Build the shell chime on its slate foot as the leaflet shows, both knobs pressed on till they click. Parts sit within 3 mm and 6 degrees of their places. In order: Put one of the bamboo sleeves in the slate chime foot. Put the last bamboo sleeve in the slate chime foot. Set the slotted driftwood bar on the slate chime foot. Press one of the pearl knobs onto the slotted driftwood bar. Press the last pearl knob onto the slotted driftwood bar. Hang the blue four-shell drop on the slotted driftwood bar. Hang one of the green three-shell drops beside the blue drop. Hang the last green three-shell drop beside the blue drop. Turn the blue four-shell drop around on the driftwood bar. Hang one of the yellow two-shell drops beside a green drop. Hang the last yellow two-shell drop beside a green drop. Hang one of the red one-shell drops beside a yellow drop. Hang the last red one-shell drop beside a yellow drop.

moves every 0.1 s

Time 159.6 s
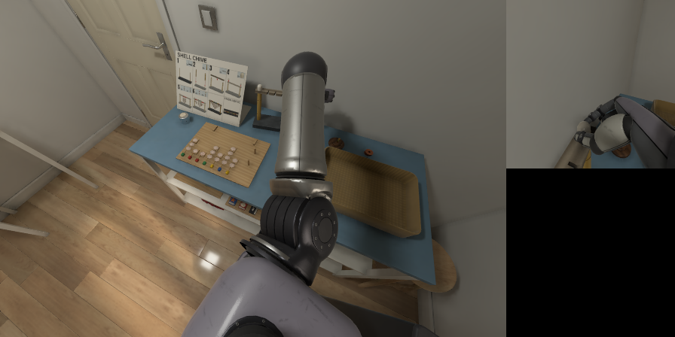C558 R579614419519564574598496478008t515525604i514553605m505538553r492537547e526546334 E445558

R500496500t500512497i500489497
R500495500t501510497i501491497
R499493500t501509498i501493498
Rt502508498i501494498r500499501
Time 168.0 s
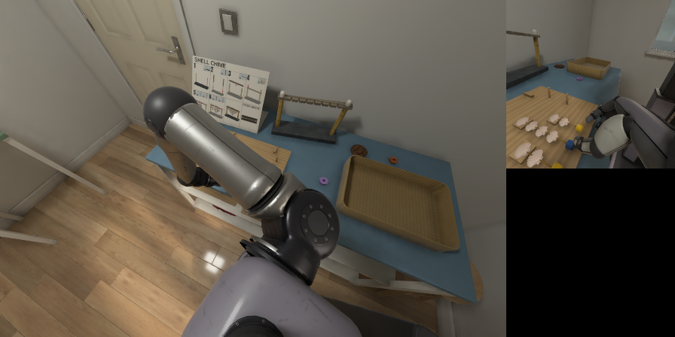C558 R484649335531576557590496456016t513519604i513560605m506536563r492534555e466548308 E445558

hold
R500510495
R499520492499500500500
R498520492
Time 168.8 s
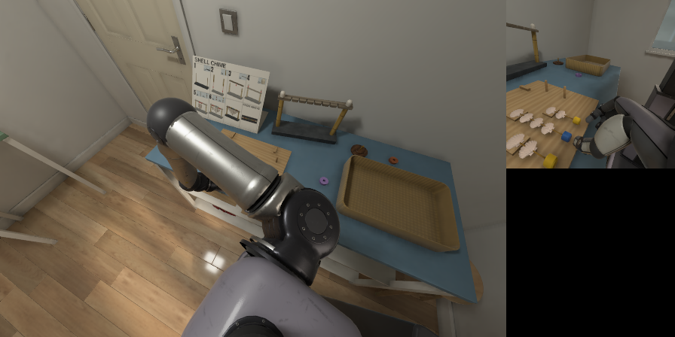C558 R483655333531576556590496456016t513519604i513560605m506536563r492534555e464553309 E445558

hold
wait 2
R503509506
R506519512
R508524515
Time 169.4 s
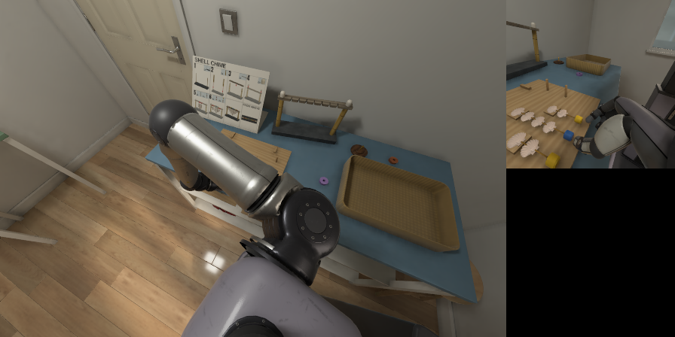C558 R484657335531576556590496456016t513519604i513560605m506536563r492534555e464556310 E445558

R508522513
R507518511
R506515508
R504510505
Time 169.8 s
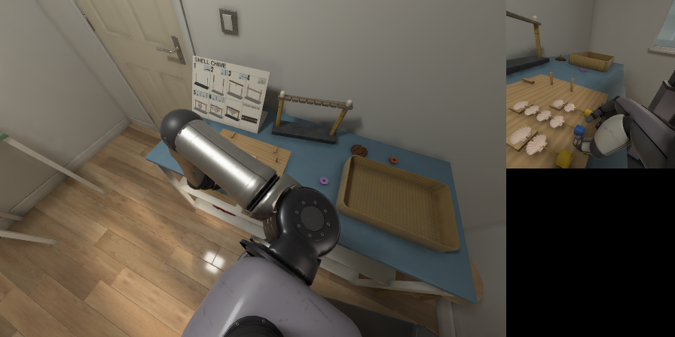C558 R487664339531576556590496456016t513519604i513560605m506536563r492534555e465562312 E445558

hold
hold
Rt499503500i499497500
Rt499504500
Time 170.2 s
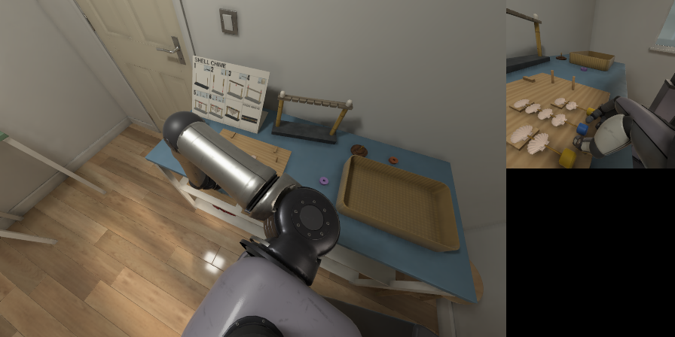C558 R487666340531576556590496456015t513520604i513558605m506536563r492534555e465564313 E445558

Ri500496500
Rt499503500i500496500
Rt499503500i500496500
Rt499503500i500496500
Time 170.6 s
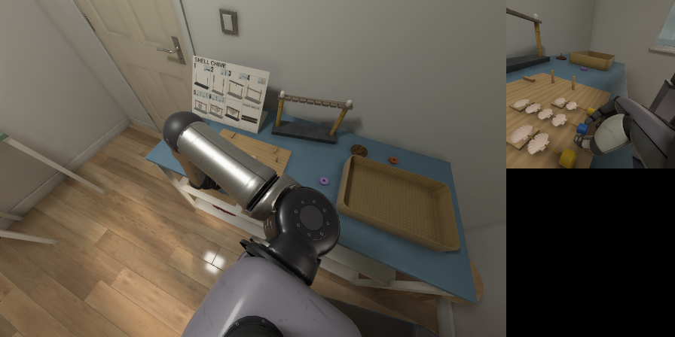C558 R487666340531576556590496456009t514523604i513554605m506536563r492534555e465564313 E445558

Rt499503500i501496500
Rt499503500i501496500
Rt499504500i501496500
Rt499500500i499500500
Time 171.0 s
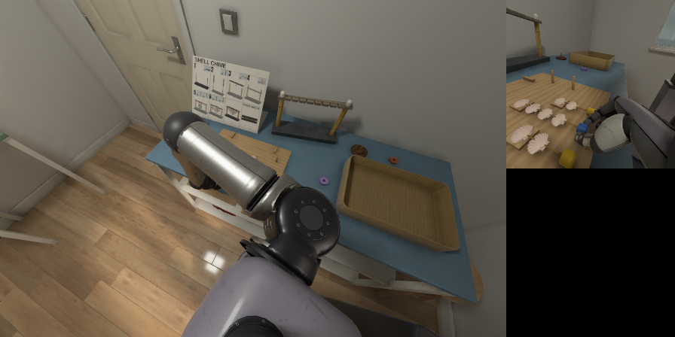C558 R487666340531576556590496456006t514525605i514551606m506536563r492534555e465564313 E445558

Rt499504499i500496499m500500498r500500499
Rm500500497r500500498
Rt499505499i501495499
Rm500500497r500500498
Rr500500498
Rm500500498
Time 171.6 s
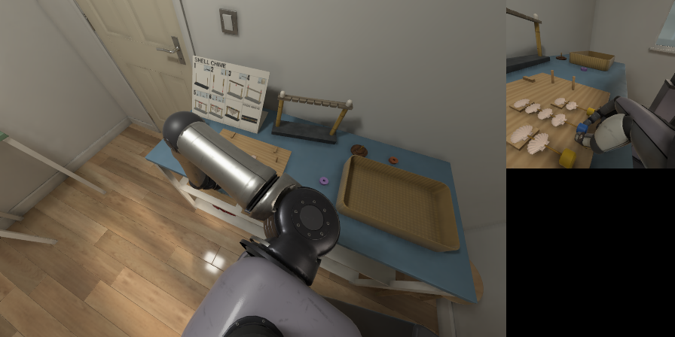C558 R487666340531576556590496456005t514525605i513550606m506537559r492534552e465564313 E445558

hold
hold
R500489499
R500478499
R500464500
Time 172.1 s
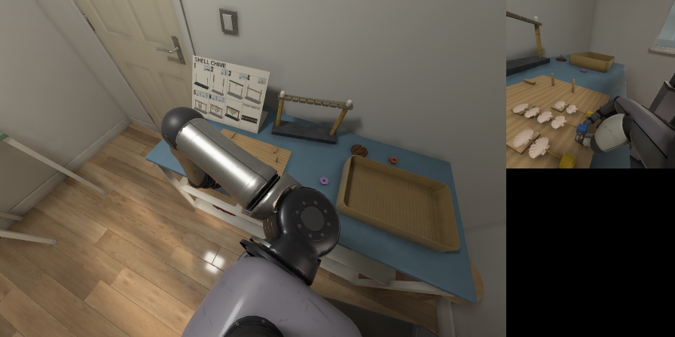C558 R487662340531577556590496456005t513525605i513550606m506537558r492534552e466561313 E445558

R500454499e506457494
R500444499
R500438499
R500434499
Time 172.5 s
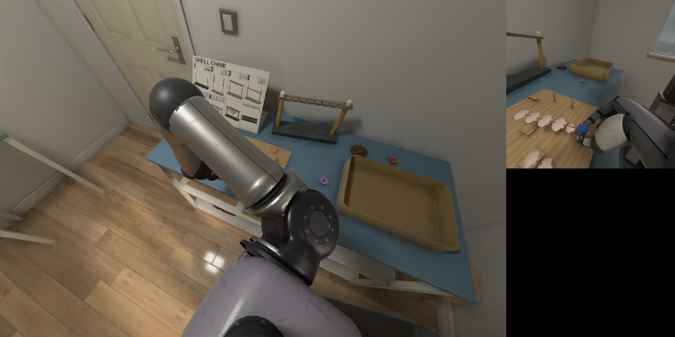C558 R487644340531577556590496456005t513525604i513550606m506537558r492534552e469545311 E445558

R501433499
R501433499
R501436499
R500454498t501505499m500500499r500501499e519468485
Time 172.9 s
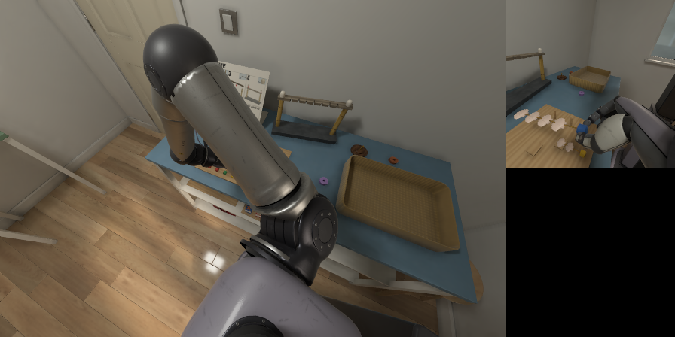C558 R487622340531577556590496456005t513525604i513550606m506537558r492534552e478527306 E445558

R500475498
hold
hold
hold
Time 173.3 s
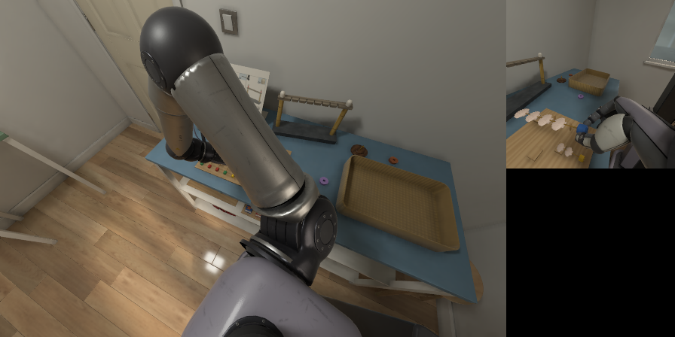C558 R487618340531577556590496456005t513526605i513550606m506537557r492535551e480523304 E445558

hold
R501499500
R503498504
R509495512499500501500e505496501
R516492522497500502500t502504499e510493501
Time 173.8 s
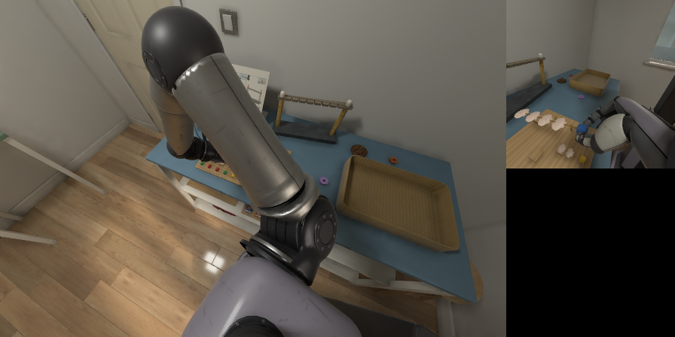C558 R488618341531577556590496456005t513526605i513550606m506537557r492535551e481523304 E445558

R526487532495500503500e515490501
R536482540494499504500e521487502
R547477546493498505500e525485502
R558473548493497505500e530484502
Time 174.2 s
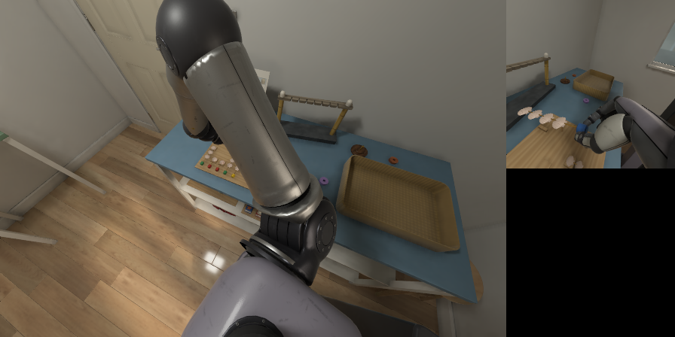C558 R498613354527582551590497457005t514525605i513550606m506537557r492535551e487519305 E445558

R569469547493496505500e533483502
R580467543492495505500e536483500
R589465536492494504500e538484499
R595466526492494503500e539486498
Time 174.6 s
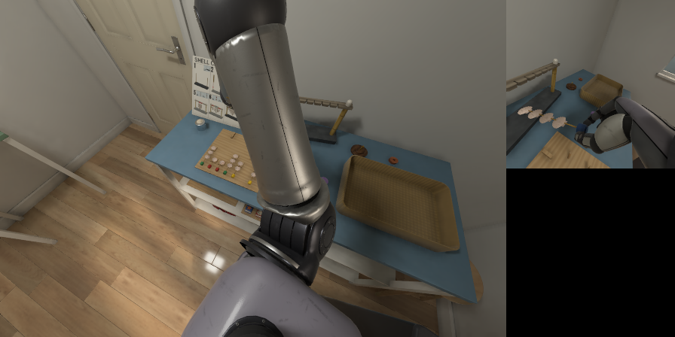C558 R523603368520588544592499461005t515525605i513550606m506537557r492535551e499513305 E445558

R598468515492493502500e539488497
R597472504492493502500e538490496
R592477495492493501500e535492495
R583482488492494500500e532494495
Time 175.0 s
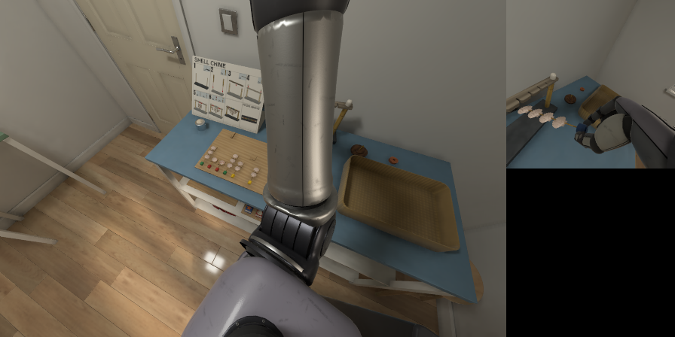C558 R554594372513592536595499469005t515525605i513550606m506537557r492535551e512509304 E445558

R572486484493494499500e527496496
R558489483494495499500e521497497
R543492485495496498500e515499498
R527495489e509500499
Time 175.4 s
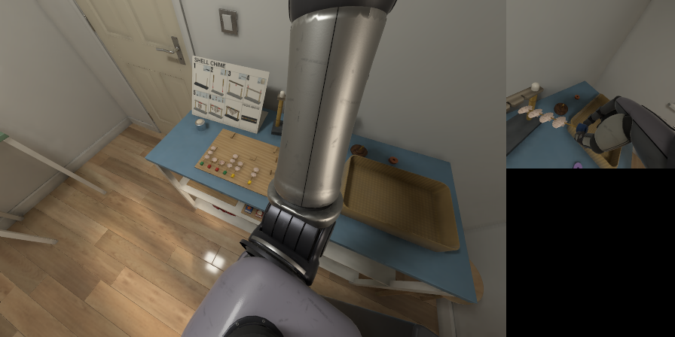C558 R575590367511595530597496475005t515525605i513550606m506537557r492535551e520508302 E445558

Rt499504499e505501500
hold
R500499499
hold
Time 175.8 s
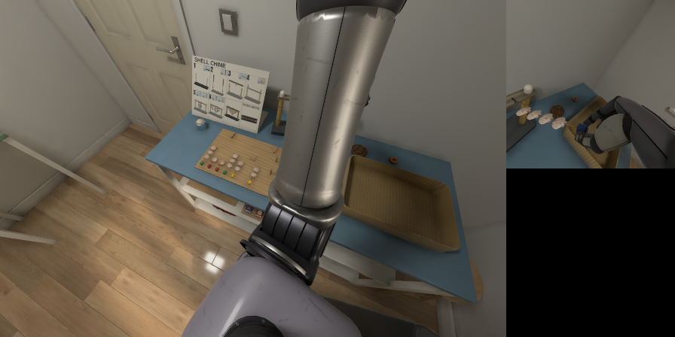C558 R579590365512595529597495476005t514525605i513550606m506537557r492535551e521508302 E445558

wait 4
R498499499
hold
hold
B504501500
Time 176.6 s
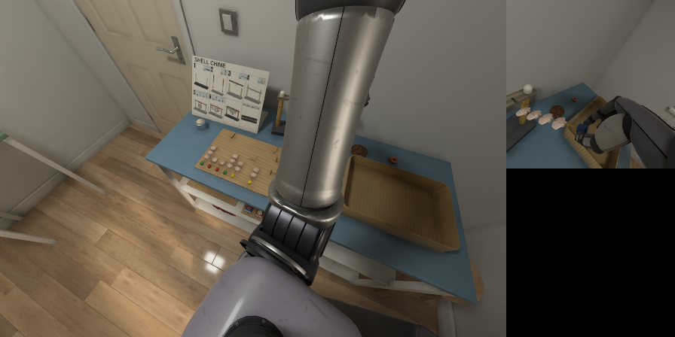C558 R579590365512595529597495476005t514525604i513550606m506537557r492535551e521508302 E445558

B516504500
B531507501
B540508501
B539508501
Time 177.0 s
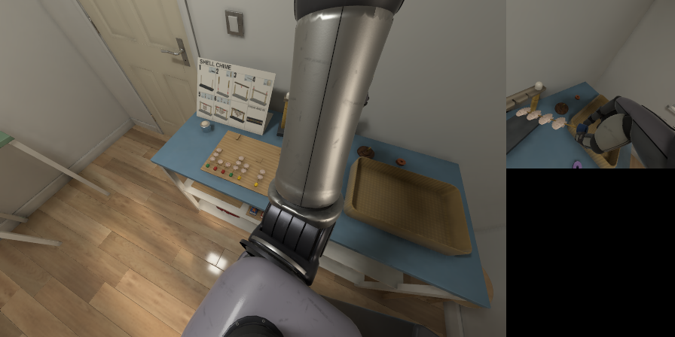C558 R578590366512595529597495476005t514525604i513550606m506537557r492535551e520508302 E445558

B527506501
R505500497500500501500
hold
hold
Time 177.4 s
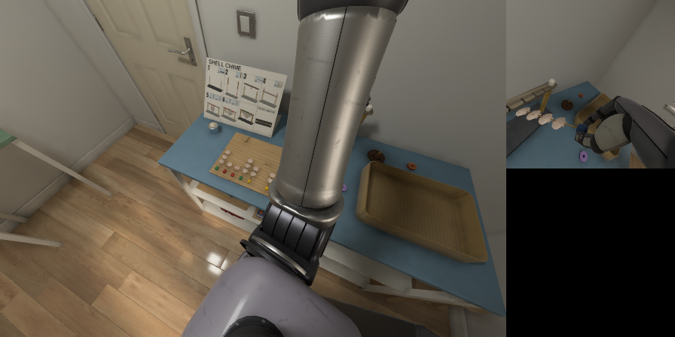C558 R580590365512595529597495476005t514525604i513550606m506537557r492535551e522508301 E445558

hold
hold
hold
hold
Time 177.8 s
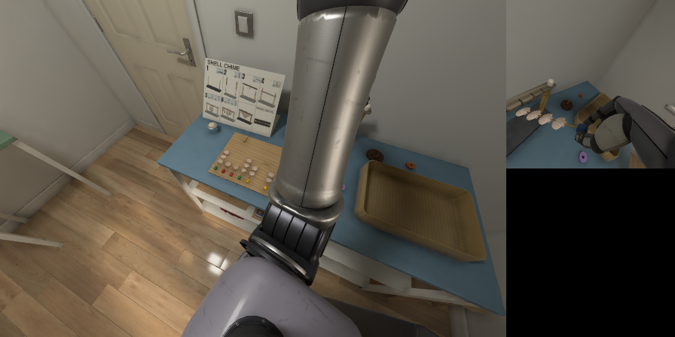C558 R579590365512595529597495476005t514525604i513550606m506537557r492535551e522508301 E445558

hold
hold
hold
hold
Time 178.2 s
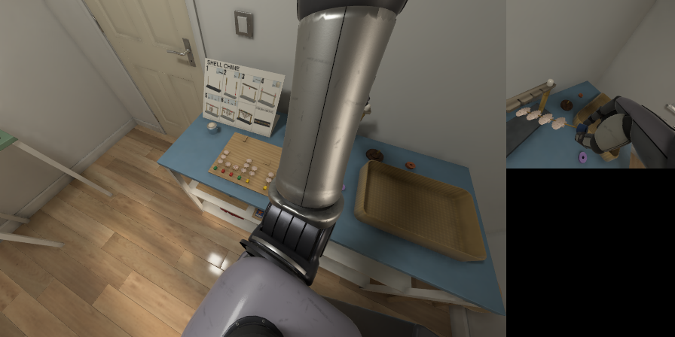C558 R579590365512595529597495476005t514525604i513550606m506537557r492535551e521508302 E445558

R497514499e490507512
R496528499e483514522
R495540499e481520529
R494541500
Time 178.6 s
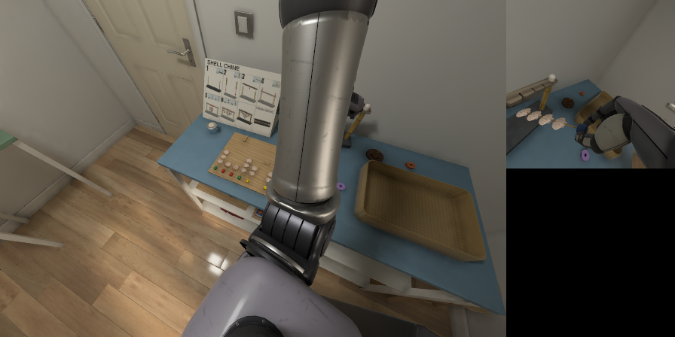C558 R578597365512595529597495476005t514525604i513550606m506537557r492535551e517511307 E445558

R495530499
hold
hold
hold
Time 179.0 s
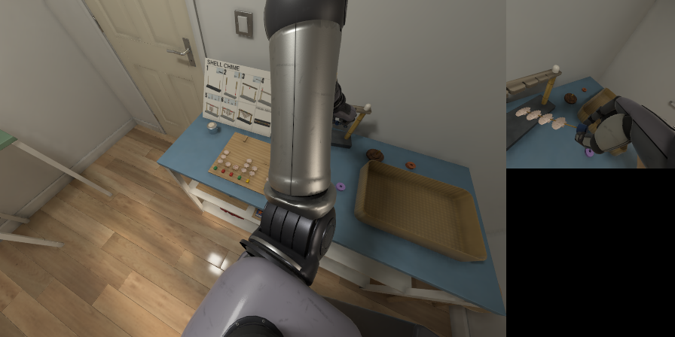C558 R577605365512595529597495476005t514525604i513550606m506537557r492535551e515515312 E445558

hold
hold
hold
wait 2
R501501503505501499500
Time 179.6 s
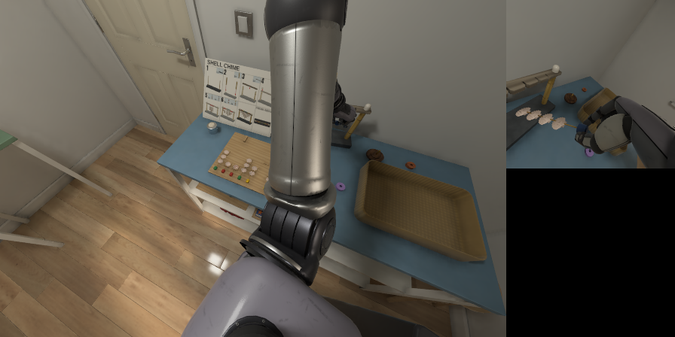C558 R577605365512595529597495476005t514525604i513550606m506537557r492535551e515515312 E445558

R503503508508502499500
R505507516508502499500
R506510523506501499500
R507513528
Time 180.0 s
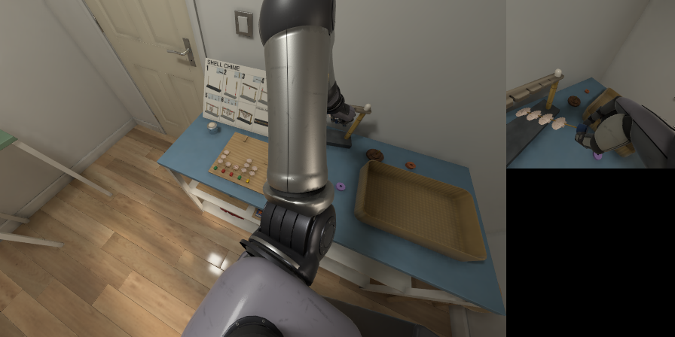C558 R579607370514592536596496474005t514525604i513550606m506537557r492535551e514519316 E445558

R507514531
R507514531
R506514531
R507514531
